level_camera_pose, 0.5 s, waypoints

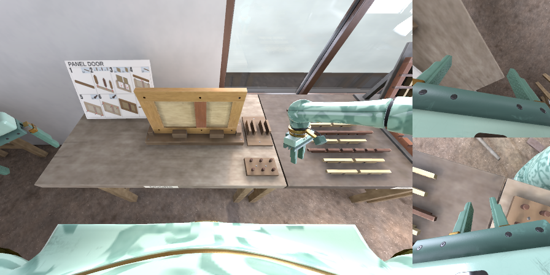R 385 530 264, 25 87 -43, -86 0 -50, 33. L -496 349 181, 0 100 0, -71 1 -71, 108. Base. Head 0 55. Camera 611, 0 82 57, 100 0 0
R596632316525587457414500450033 L376587295500600500429501429108 B500500500 E500500

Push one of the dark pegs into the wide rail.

B483600500
